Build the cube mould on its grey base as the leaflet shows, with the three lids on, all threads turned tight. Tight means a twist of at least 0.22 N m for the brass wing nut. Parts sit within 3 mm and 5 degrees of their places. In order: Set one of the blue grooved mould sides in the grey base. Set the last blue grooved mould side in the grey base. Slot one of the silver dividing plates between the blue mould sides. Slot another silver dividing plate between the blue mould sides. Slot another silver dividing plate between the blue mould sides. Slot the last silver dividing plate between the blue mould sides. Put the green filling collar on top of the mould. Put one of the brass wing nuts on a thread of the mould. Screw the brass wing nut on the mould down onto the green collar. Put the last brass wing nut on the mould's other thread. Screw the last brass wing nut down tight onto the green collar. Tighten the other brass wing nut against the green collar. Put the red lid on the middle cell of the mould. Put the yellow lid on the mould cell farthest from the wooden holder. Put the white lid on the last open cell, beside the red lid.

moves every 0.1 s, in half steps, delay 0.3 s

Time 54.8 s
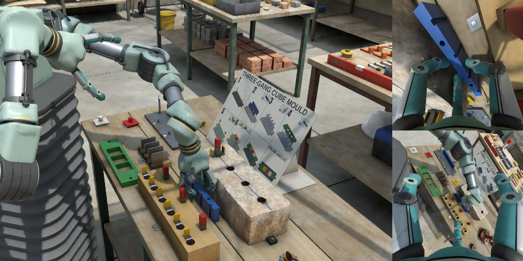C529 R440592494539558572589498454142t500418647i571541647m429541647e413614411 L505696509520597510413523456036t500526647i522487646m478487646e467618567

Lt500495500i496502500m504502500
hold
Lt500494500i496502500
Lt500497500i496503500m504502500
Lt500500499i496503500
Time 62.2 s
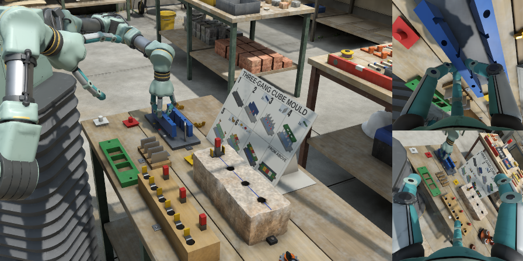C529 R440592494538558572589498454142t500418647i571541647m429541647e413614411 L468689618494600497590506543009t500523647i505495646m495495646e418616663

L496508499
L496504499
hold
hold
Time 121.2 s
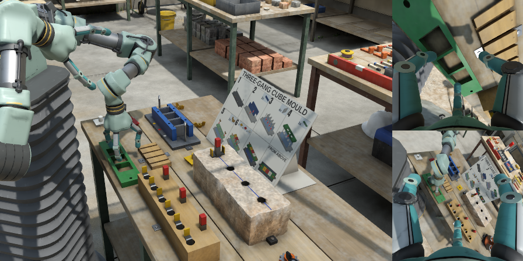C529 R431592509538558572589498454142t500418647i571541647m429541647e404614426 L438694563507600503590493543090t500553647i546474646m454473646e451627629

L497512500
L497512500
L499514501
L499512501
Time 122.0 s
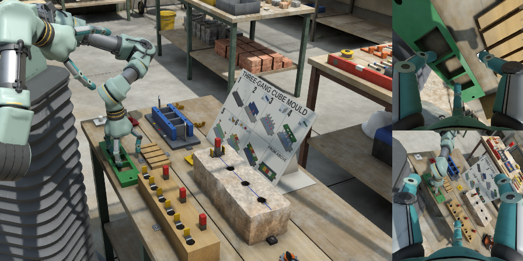C529 R431592509538558572589498454142t500418647i571541647m429541647e404614426 L438700563506600503590493543090t500553647i546474646m454473646e450630629

L497510500
L497506500
L499502501
hold
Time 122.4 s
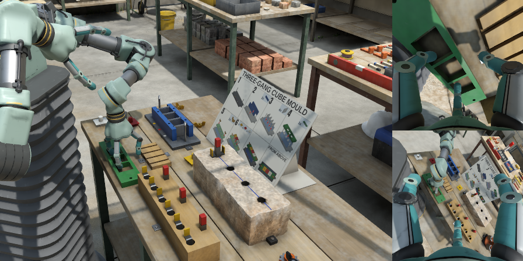C529 R431592509538558572589498454142t500418647i571541647m429541647e404614426 L438702563506600503590493543090t500553647i546474646m454473646e449632629

hold
Lt500495500i495503500m504503500
hold
Lt500495500m504503500
Lt500495500i496503500m504502500
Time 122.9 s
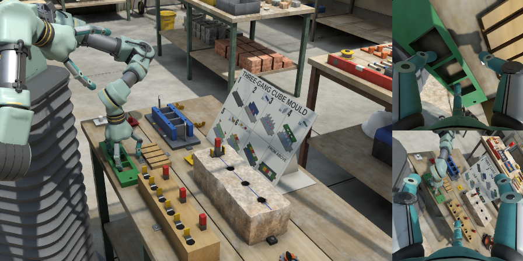C529 R431592509538558572589498454142t500418647i571541647m429541647e404614426 L438703563507600503590493543090t500553647i546474646m454473646e449632629

Lt500495500i496503500m505502500
Lt500495500i496502500m504502500
Lt500495500i496502500m504502500
Lt500495500i496502500m504503500
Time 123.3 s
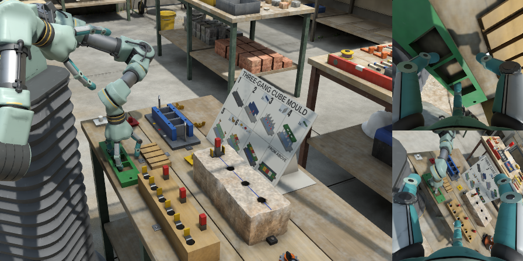C529 R431592509538558572589498454142t500418647i571541647m429541647e404614426 L438703563507600503590493543079t500547647i541477646m459476647e449632629

Lt500495500i500499500m500501500
Lt500495500i500499500m499500500
Lt500495500m500499500
Lt500495500
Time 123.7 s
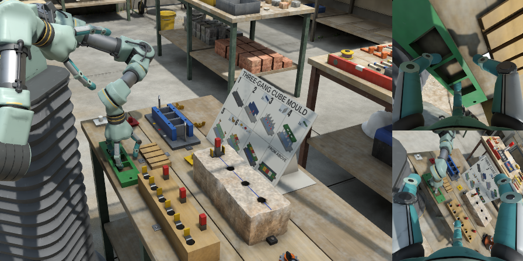C529 R431592509538558572589498454142t500418647i571541647m429541647e404614426 L438703563507600503590493543069t500541647i538479647m462478647e449632629

Lt500495500
Lt500495500
Lt500495500
Lt500495500
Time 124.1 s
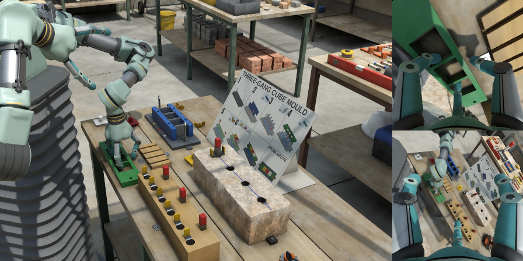C529 R431592509538558572589498454142t500418647i571541647m429541647e404614426 L438703563507600503590493543066t500534647i538478647m461478647e449632629

Lt500495500
Lt500495500
Lt500496498i494503499m506503499
Lt500483492i476514493m524514493
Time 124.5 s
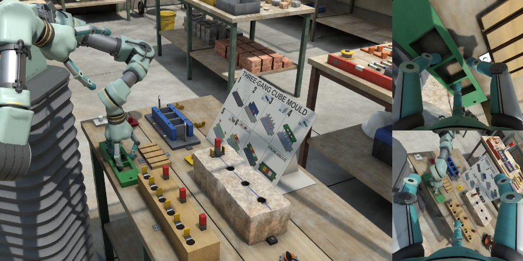C529 R431592509538558572589498454142t500418647i571541647m429541647e404614426 L438703563507600503590493543062t500528647i538478647m462478647e449632629

Lt500472484i461522482m538522482
Lt500468481i457524476m543524476
Li457521477m543521477
Lt500475485m543519477
Li457519477
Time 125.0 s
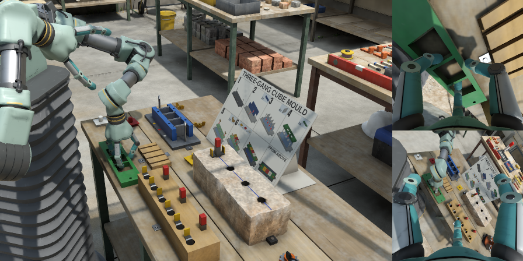C529 R431592509538558572589498454142t500418647i571541647m429541647e404614426 L439703563506600503590493543053t500522645i536482646m464482646e449632629

Lm544518477
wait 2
L497478500i456518477m544518477
L499460501
L507440513
L518428527499498501500t500478487i455519475m545518476
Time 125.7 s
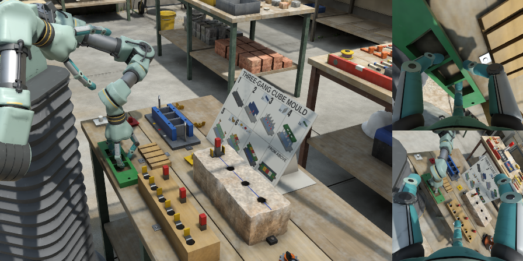C529 R431592509538558572589498454142t500418647i571541647m429541647e404614426 L438703563506600503590493543050t500519644i535483645m465483645e448632629

L536416552496498504500
L551412573
L565412593493500501500t500479489i454518475
L570420605494502497500
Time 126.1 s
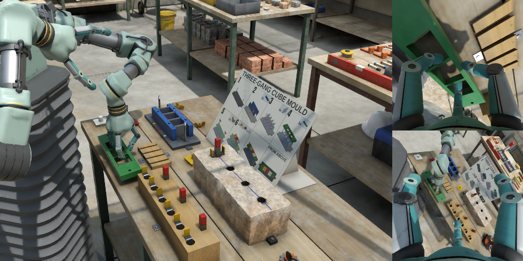C529 R431592509538558572589498454142t500418647i571541647m429541647e404614426 L440695566506600503590493543049t500518643i535482646m465482646e450628631

L574426612496502490500t500480489m546518475
L577434615499500484500
L580440615502500479500
L581446616505500482500
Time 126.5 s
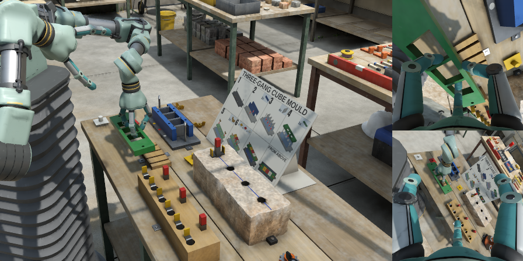C529 R431592510538558572589498454142t500418647i571541647m429541647e404614426 L451681581506600499590495543049t500517643i535482646m464482646e445616648

L581452616506500494500t500481490
L581458616504500510500e462456539
L579470608501498521500t500482490i454517474m547518474
L570482596498500527500
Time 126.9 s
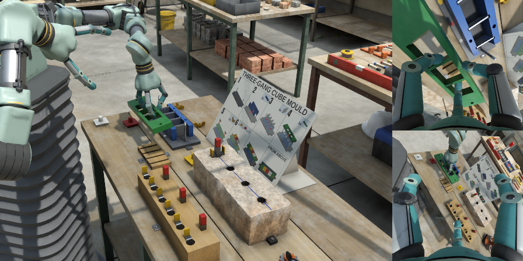C529 R431592510538558572589498454142t500418647i571541647m429541647e404614426 L465672601517599500589485543049t500517643i535482646m465481646e433606665

L557498576497500523500
L540512556497500517500t500482491i454517475m546517475
L523526533
L508532514
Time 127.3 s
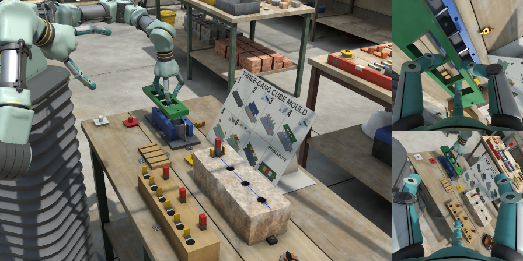C529 R431592510538558572589498454142t500418647i571541647m429541647e404614426 L478669619505600501590495543049t500518643i535482646m465481646e428600670

L499526504t500483491i453516474m547517474
hold
L497500500t500484492m547516475
hold
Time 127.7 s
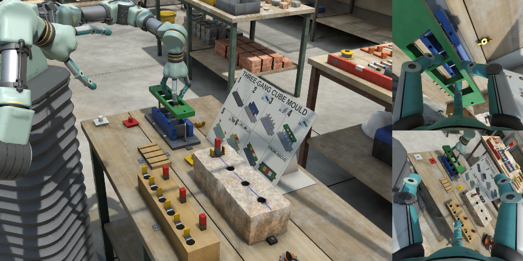C529 R431592510538558572589498454142t500418647i571541647m429541647e404614426 L483674625500600500590500543049t500518644i535482646m465481646e429601669

hold
hold
Lt500485493i453515475m547515475
hold
L496490496
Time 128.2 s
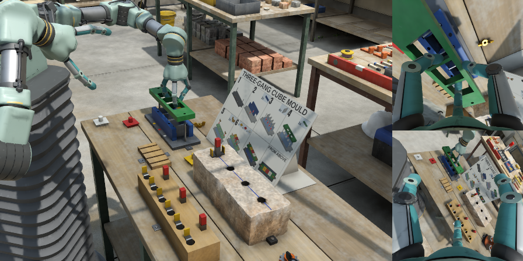C529 R431592510538558572589498454142t500418647i571541647m429541647e404614426 L483676625500600500590500543049t500518644i535482646m465481646e429602669

hold
L496490496t500486493
Li453514474m547514475
hold
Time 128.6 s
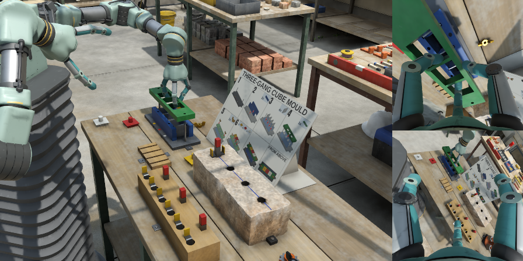C529 R431592510538558572589498454142t500418647i571541647m429541647e404614426 L483676625500600500590500544050t500518644i535482646m465481646e429602669

hold
Lt500487494
L496492499500500503500i453513475
Lm547513475
hold
Lt500488494
hold
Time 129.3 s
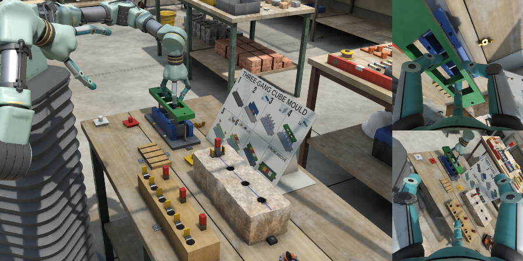C529 R431592510538558572589498454142t500418647i571541647m429541647e404614426 L483675625500600500590500543050t500518644i535481646m465481646e429602669

hold
L499498499499500499500t500489495i452513474
L500502500m548512475
L500504503500502497500
L500502503
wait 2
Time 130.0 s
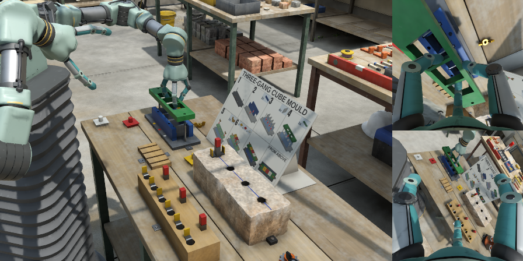C529 R431592510538558572589498454142t500418647i571541647m429541647e404614426 L483676625500600500590500543050t500518644i535481646m465481646e429602669

hold
hold
L497496497
L497500497500498500500
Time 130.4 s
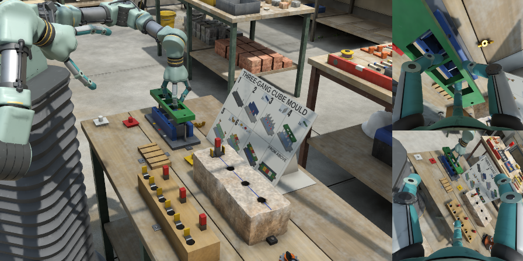C529 R431592510538558572589498454142t500418647i571541647m429541647e404614426 L483677625501600500590499543050t500518644i535481646m465481646e429603669

L497504497
L496506499t500490496
L496506499
L497506500
L499506499
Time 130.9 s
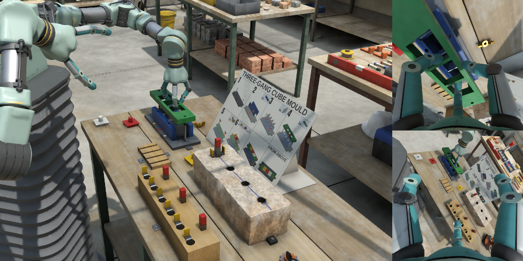C529 R431592510538558572589498454142t500418647i571541647m429541647e404614426 L483679625501600500590499543050t500518644i535481646m465481646e429603669

L499508499
L497508497
L496506499
L496504499
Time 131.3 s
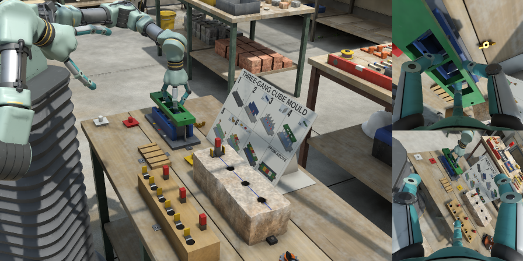C529 R431592510538558572589498454142t500418647i571541647m429541647e404614426 L483681626501600500590499544050t500518644i535481646m465481646e429604669

L496502499
hold
hold
hold
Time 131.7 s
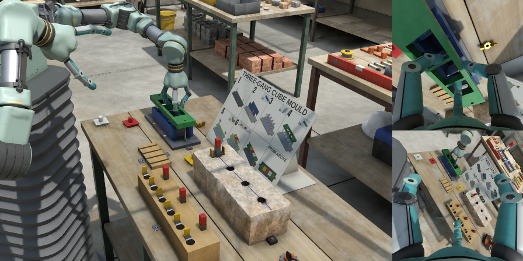C529 R431592510538558572589498454142t500418647i571541647m429541647e404614426 L483683626501600500590499543050t500518644i535481646m465481646e429605668

hold
L497496497
L497502497
L497506497
L497508500
L497506500
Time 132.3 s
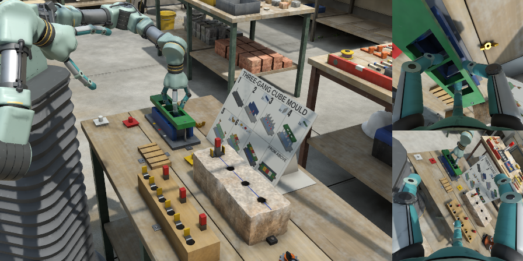C529 R431592510538558572589498454142t500418647i571541647m429541647e404614426 L483684625501600500590499543050t500518644i535481646m465481646e429606668

L497506500
L497504497
hold
hold
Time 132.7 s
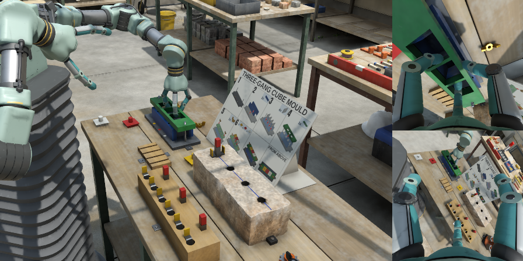C529 R431592510538558572589498454142t500418647i571541647m429541647e404614426 L483687625501600500590499543050t500518644i535481646m465481646e430607668

hold
Lt500491496i453514475m547514475
L497498500t500496498i476509492m524509492
Lt500501500i500500501m500500501
L497496500t500501500i501499500m499499500
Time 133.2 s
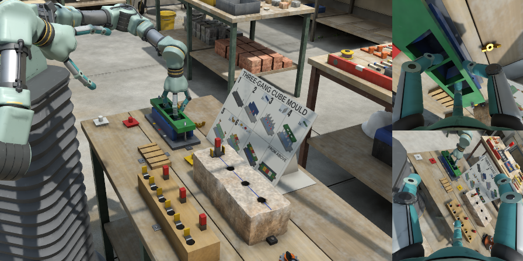C529 R431592510538558572589498454142t500418647i571541647m429541647e404614426 L483688625501600500590499543050t500518644i535482646m465481646e430607668

L497494500t500502500i502498500m498498500
L496482499t500503500i502498500m498498500
L496468499t500515501i506495500m494495500
L496454499t500527502i513491500m486490500
L497450500t500526501i511492500m488492500
L499464499i505496500m494496500
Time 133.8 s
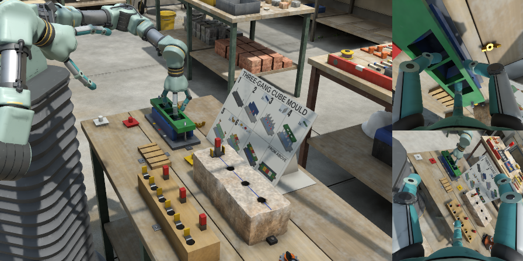C529 R431592510538558572589498454142t500418647i571541647m429541647e404614426 L483686625501600500590499543058t500523645i539480646m461479646e430607668

L499478499t500507500i499500500m501500500
Li496502500m504502500
Lm505502500
Lm504502500
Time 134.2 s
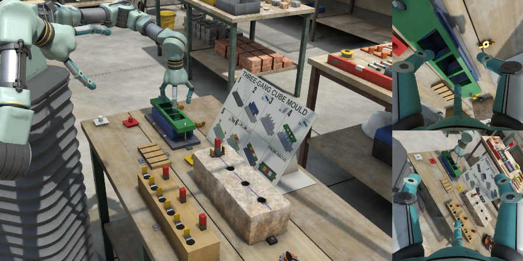C529 R431592510538558572589498454142t500418647i571541647m429541647e404614426 L483680625501600500590499543094t500550646i549472646m449471646e429604669

hold
hold
L497488511501498499500t500492500i492504500m507504500
L498478530503498494500t500488500i489506500m511506500
L498466555504494487500t500488500i489506500m511506500
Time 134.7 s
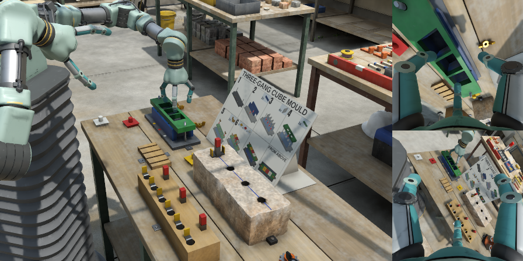C529 R431592510538558572589498454142t500418647i571541647m429541647e404614426 L483679625501600500590499543089t500552647i546474646m454474646e429604669

L498462579507490479500t500488500i490506500m510506500
L498464605509482475500t500488500i490506500m510506500
L499474626509474475500t500499500i499501500m501501500
L499494637506468483500t500490497i487507496m513507496
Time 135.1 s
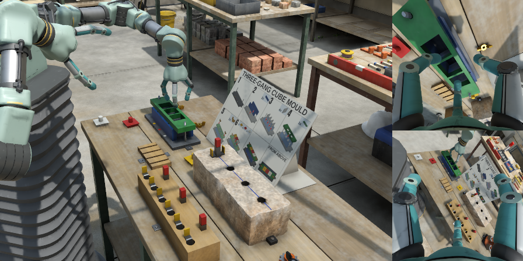C529 R431592510538558572589498454142t500418647i571541647m429541647e404614426 L483677629504600501589496545068t500541647i537479646m463479646e426602671

L502514637502466493500t500497500i497501500m503502500
L503538622494470508500i497502501m503502501
L505556601487476521500t500493499i492505498m508505498
L504572571485482525500t500481493i477513489m523513489
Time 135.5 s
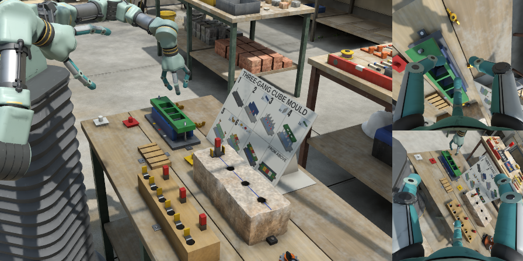C529 R431592510538558572589498454142t500418647i571541647m429541647e404614426 L484673649517598507581482555049t500532646i528484646m472484646e414599679

L502580545487488524500t500502501i501499501m499499501
L498574521491492514500
L497560508e534524478
L497536500t500504501
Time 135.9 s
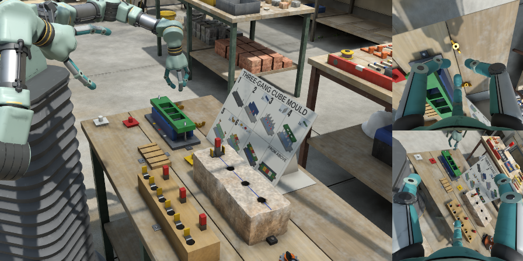C529 R431592510538558572589498454142t500418647i571541647m429541647e404614426 L485681668507600504573492568023t500520644i516491643m484491643e414601679

L499516499
hold
hold
hold
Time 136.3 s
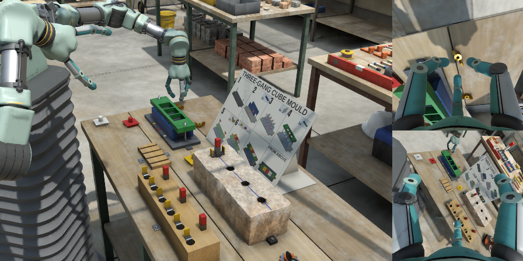C529 R431592510538558572589498454142t500418647i571541647m429541647e404614426 L485693671500600500571500571040t500529647i524486647m476486647e419605675

L497506500
L497516500501498501500
L497528500501496501500
L497532500
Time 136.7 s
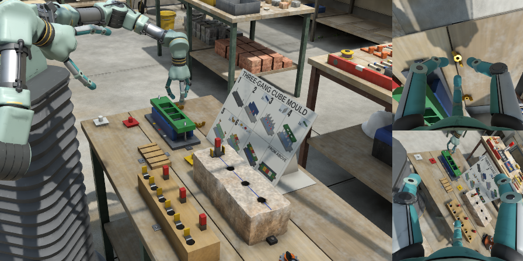C529 R431592510538558572589498454142t500418647i571541647m429541647e404614426 L485694671501600500571500571041t500529647i525486647m476486647e420606675

L497534500
L497532500500498500500
L499526499
L497520500
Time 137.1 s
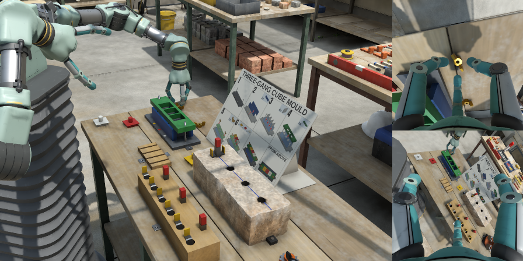C529 R431592510538558572589498454142t500418647i571541647m429541647e404614426 L485699671500600500569500572041t500529647i525486647m476486647e421608674

L497510497
hold
hold
hold
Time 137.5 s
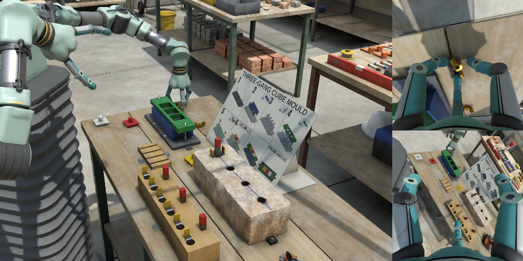C529 R431592510538558572589498454142t500418647i571541647m429541647e404614426 L485704671500600500569500573041t500529647i525486647m476486647e423610672

L497496500
Lt500495500i496502500m504502500
Lt500494500i495503500m505503500
Lt500494500
Lt500494500i495503500m505503500
Lt500494500i495503500m505503500
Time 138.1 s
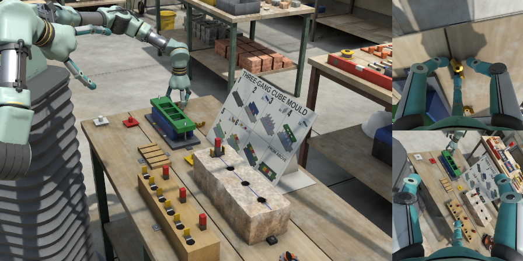C529 R431592510538558572589498454142t500418647i571541647m429541647e404614426 L485704671500600500569500573037t500526647i523486647m477487647e423611672

Lt500494500i495503500m505503500
Lt500494500i495503500m505503500
Lt500499500i495503500m505503500
Lt500500499i495504499m501501499
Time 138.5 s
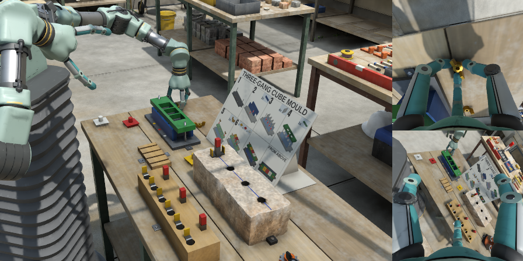C529 R431592510538558572589498454142t500418647i571541647m429541647e404614426 L485704671500600500569500573023t500519647i517490647m483490647e423611672

Li494504499
Lt500493498i494504497m506504497
Lt500484493i486509491m517510491
Lt500481491i482511488m522513487
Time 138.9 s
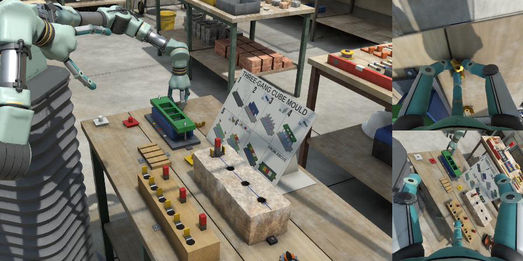C529 R431592510538558572589498454142t500418647i571541647m429541647e404614426 L485704671500600500569500573018t500518647i513492648m486491647e423611672

hold
L497494497i483509489m519514488
L497480497t500484492i482509489
L497460497
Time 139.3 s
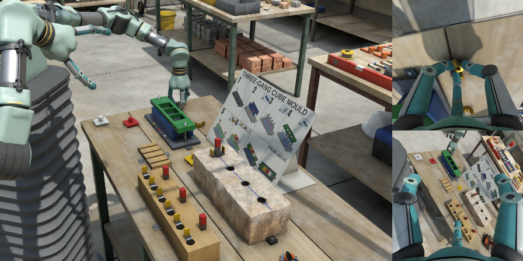C529 R431592510538558572589498454142t500418647i571541647m429541647e404614426 L485704671500600500569500573014t500516647i511494646m488491646e423611672

L489434491501506496500
L479414481506512492500
L458398465507524490500
L444390448507534490500
